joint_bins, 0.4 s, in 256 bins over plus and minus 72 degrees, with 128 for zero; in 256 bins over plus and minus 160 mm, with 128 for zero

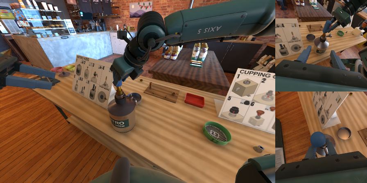R joints 131 29 -107 113 -78 51 41, 439 15 286, 42 43 -80, 71 -71 -1, 32. L joints 102 84 -75 119 -45 62 -32, 390 219 335, 31 -79 -52, -93 -37 0, 64. Torso joints 380. Base. Head -8 37. Camera 115 -12 472, 79 -11 -60, -14 -99 0

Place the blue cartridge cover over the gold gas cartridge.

128 124 130 122 137 137 122 50 128 128 128 128 128 128 128 149 128 128 128 128 128 128
